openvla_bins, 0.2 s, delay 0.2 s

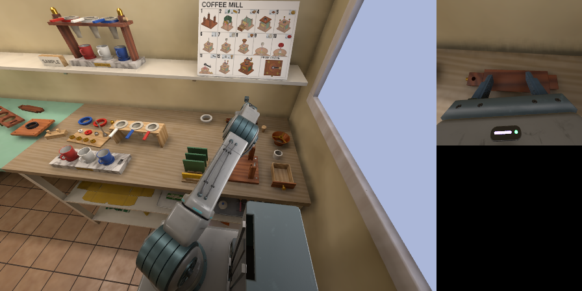R 152 -176 1065, -2 1 100, 100 -3 2, 70. Base. Head -83 46. Camera 1533, 0 -70 -72

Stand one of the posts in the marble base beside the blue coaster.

106 132 125 128 117 118 164 128 128 128 128 128
